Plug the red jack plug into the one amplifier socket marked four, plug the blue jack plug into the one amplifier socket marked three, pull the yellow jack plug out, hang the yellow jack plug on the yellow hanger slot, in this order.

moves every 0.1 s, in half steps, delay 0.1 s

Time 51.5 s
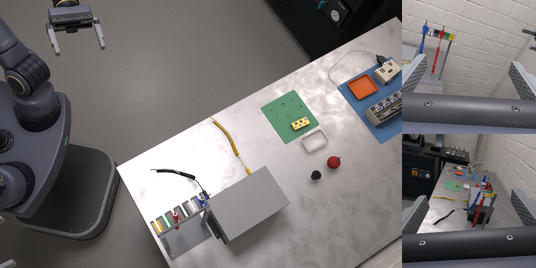C570 R401738271587507548548470418110e307723307 L429734395535507407410474464110e331733452

hold
B500503496
B500510485
B500520470
B500530456
B501539444
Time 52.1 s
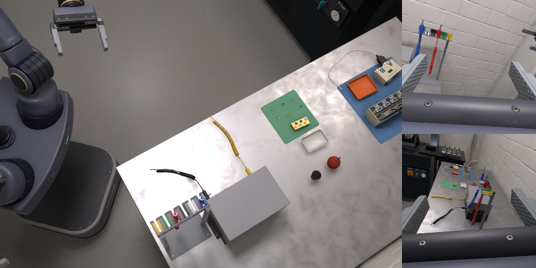C570 R395738274591507541542470414110e305723317 L433734395528507404408474471110e339733460

B502546435
B503550428
B503553423
B503553423
B502551426
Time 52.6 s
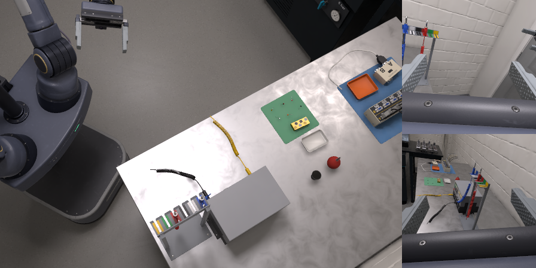C570 R379738289598507517518470406110e302723354 L446734396502507400404474496110e373733483

B502544435
B501538445
B501530456
B500520471
B500510485
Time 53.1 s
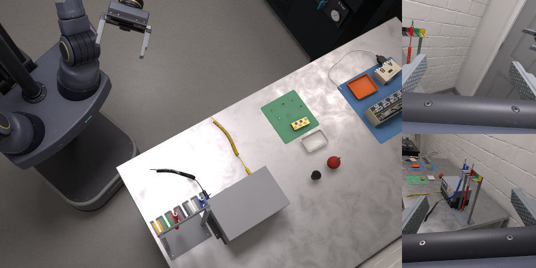C570 R370738302600507498500470405110e306723380 L456734395484507402404474514110e399733494

hold
hold
hold
hold
hold
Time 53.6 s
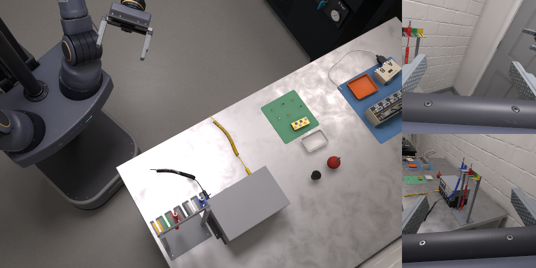C570 R369738302600507498500470405110e306723380 L456734395483507402405474514110e400733494

hold
hold
L501500499502500496460
L502500496502498490460
L505500493504496483460
L506502489503494476500
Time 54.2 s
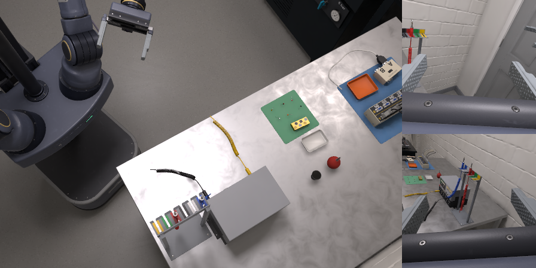C570 R369738302600507498500470405110e306723381 L456734394485509402403480512108e399733494

L509502486505494469460
L509502486506492465460
L511502485507492462460
L510502484507492462462
L511502482508492464500
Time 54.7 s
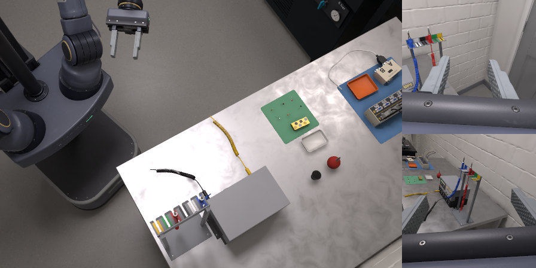C570 R369738302600507498500470405110e306723380 L459734390496517402401510506036e399733494

L512502484508490464500
L512502484507492462500
L512504484507492462500
L512504484509492462500
L512504484509492462500
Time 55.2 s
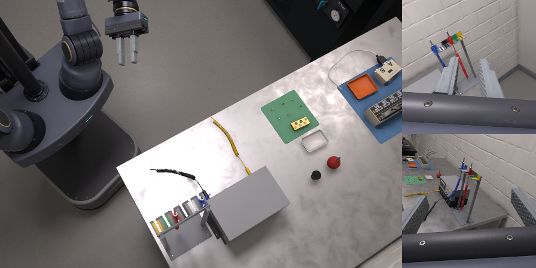C570 R369738302600507498500470405110e306723380 L462735386510523403410543501027e398733493

L513504481509492462500
L513506481508492464500
L513506481508494464500
L513506481508494464500
L514506480509492462500
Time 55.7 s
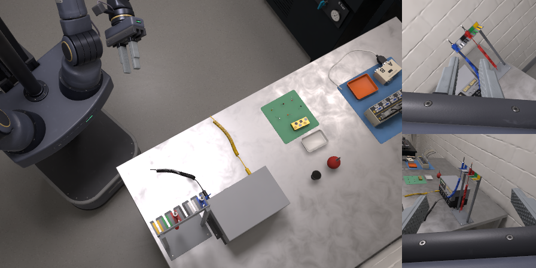C570 R369738302600507498500470405110e306723380 L465737381524525406429570500027e398732492

L513506481509492462500
L513506481511494464500
L514506480511494464500
L514508477509494462500
L513510475508494464500
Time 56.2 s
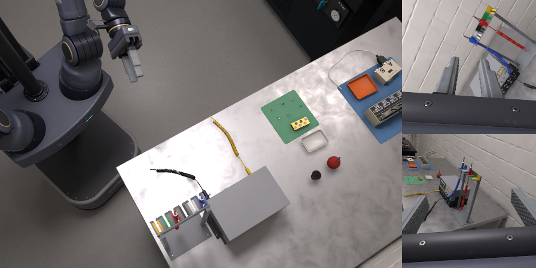C570 R369738302600507498500470405110e306723381 L469739376538523410456590504027e399730490

L514510474509496462500
L514512474511496464500
L513512472511496464500
L515514471511496464500
L515516468509496462500
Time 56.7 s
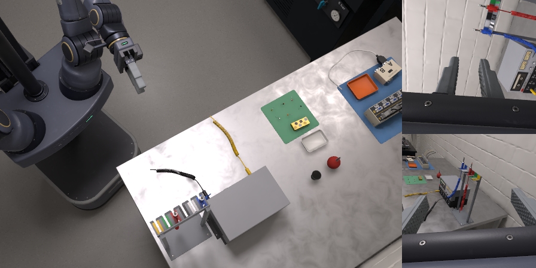C570 R369738302600507498500470405110e306723381 L472742369548516414488599512027e403726485

L515518468509496462500
L515518465511496464500
L515520463511498464500
L515522460509498462500
L514524458509498462500
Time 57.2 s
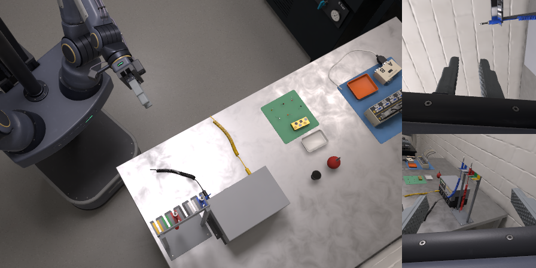C570 R369738302600507498500470405110e306723381 L476747359554506416521596521027e410719474

L515526457509498462500
L516526454509498462500
L514528450509498462500
L515530447509498462500
L515532444508498464500
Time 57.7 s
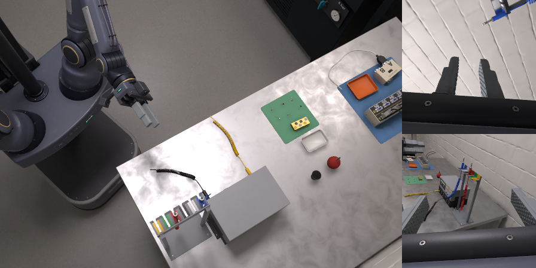C570 R369738302600507498500470405110e306723381 L480754346556495417551581530027e430716459

L515530444507498462500
L513532443507498462500
L514532440507498462500e597536420
L514530440505496461500
L514530440505494461500
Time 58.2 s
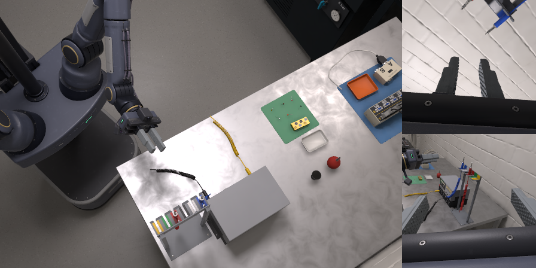C570 R369738302600507498500470405110e306723381 L484762331554481418574557536027e455723439

L511530440505494463500
L511530440505494463500
L512528441505492463500
L511526443504490462500
L509524444505490463500
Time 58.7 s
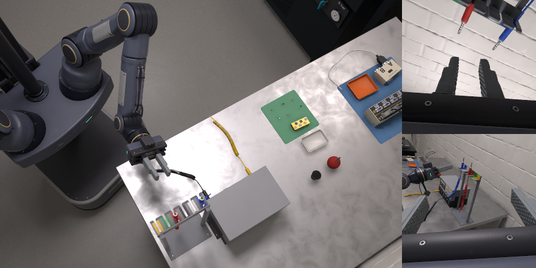C570 R369738302600507498500470405110e306723381 L487770315551467421586528543027e467735417

L509524444505490463500
L507520451505490466500
L507516459505490472500
L503510473504492480500
L502506485502494487500
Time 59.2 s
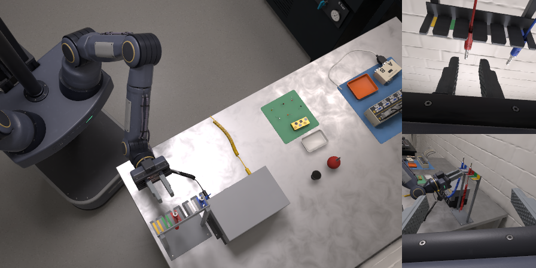C570 R369738302600507498500470405110e306723381 L489775302547457423586502551027e469744402

L500500494
L500500500
hold
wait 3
L498496504
hold
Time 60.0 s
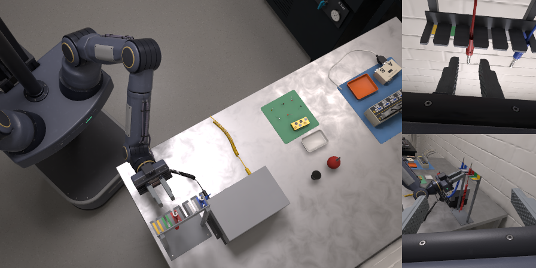C570 R369738302600507498500470405110e306723380 L490776301547456423585500553027e469745400

L498496504
hold
hold
L504494496
L511490488
L516486478
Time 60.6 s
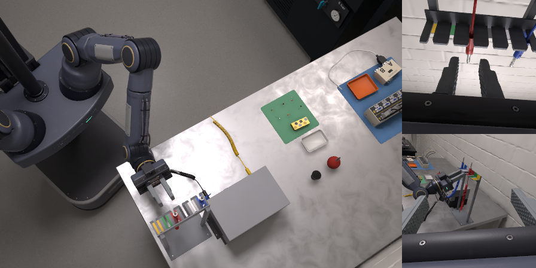C570 R369738302600507498500470405110e306723380 L490775301547456424585500553027e468745400

L517486471500502500500
L519484470
L519486473
L514488477
L513490481
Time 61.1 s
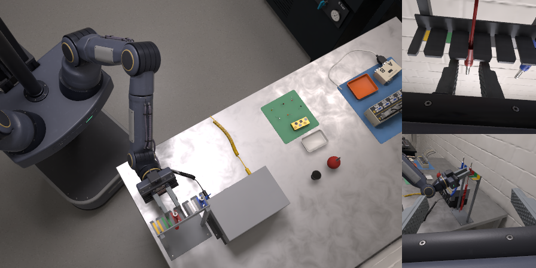C570 R369738302600507498500470405110e306723381 L495772293547456423586500552027e468747397

L509490486
L506492492
hold
L500498500
L499498501500500500474
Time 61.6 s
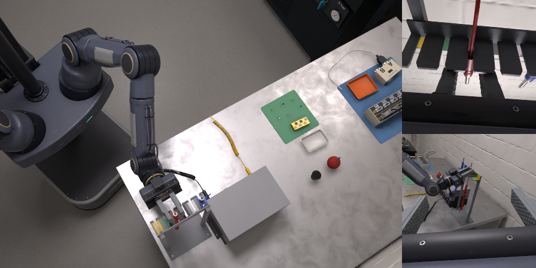C570 R369738302600507498500470405110e306723381 L497770290547456423586500552027e468747396

hold
hold
L500498503
hold
hold
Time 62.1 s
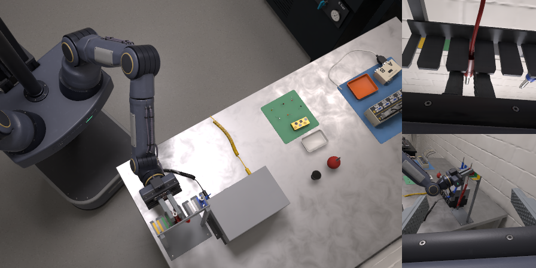C570 R369738302600507498500470405110e306723381 L497770290547456423586500552012e468747396

hold
hold
hold
L500494503
L498490504
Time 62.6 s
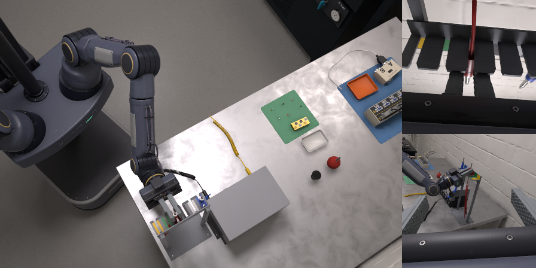C570 R369738302600507498500470405110e306723381 L497770290547456423586500552012e468747396

L494484511
L487484522
L479488537
L474496552501500501500
L476506561505500503500
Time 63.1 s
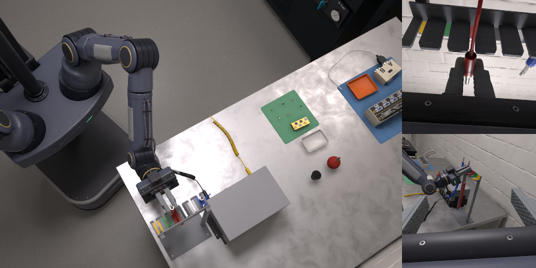C570 R369738302600507498500470405110e306723381 L493768296547457423586500552012e467742401

R500498503 L485516564512500508500
L499530565519500513500
L509540564526500517500
L514550567532500518500
L517552570533500519500
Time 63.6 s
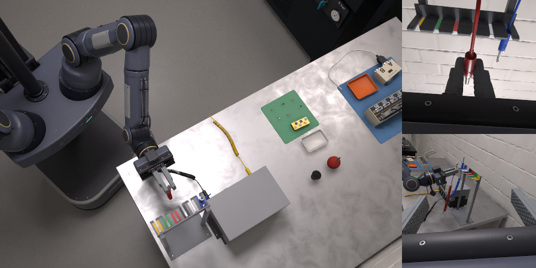C570 R369738302600507498500470405110e306723380 L493776313550478417586500552012e465733416

L518552569534500521500
L517552568535500522500
L517554565534500521500
L520558562534498521500
L525562558534500521500
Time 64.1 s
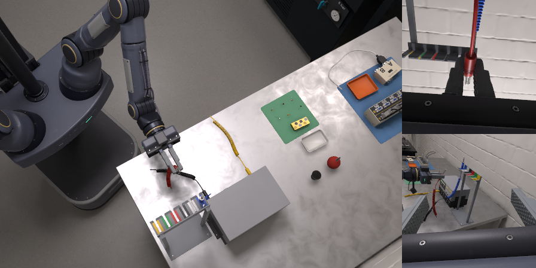C570 R369738302600507498500470405110e306723380 L498791330551513415585500552012e459725431

L527562551534500521500
L530566546534500521500
L529568539533500519500
L533572535533500519500
L538576531534500521500
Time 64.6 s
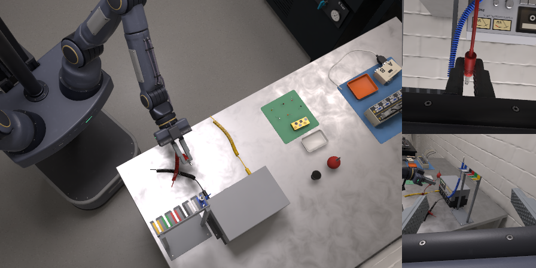C570 R369738302600507498500470405110e306723380 L506809341546546424586500552012e459725436

L540578524534500521500
L541580522534498521500
L541580520534498521500
L540578521534500521500
L540578521534500521500
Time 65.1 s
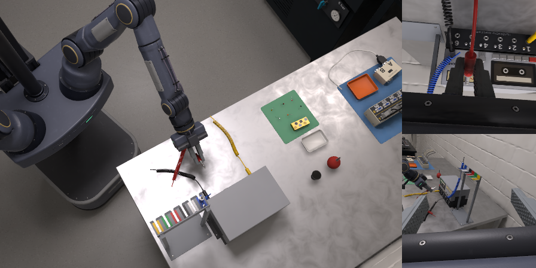C570 R369738302600507498500470405110e306723380 L516830346535575443585500552012e466731426

L540576518533500519500
L538566507526500514500
L536558495521500511500
L534548481512500508500
L530540468507500505500
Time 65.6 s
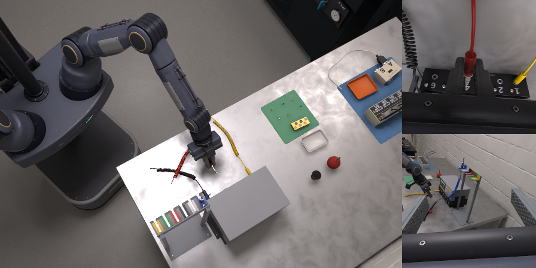C570 R369738302600507498500470405110e306723380 L527847346523589461586500552012e474743414

L528532462
L522524462
L517516471
L511510482
L505504493500500500500
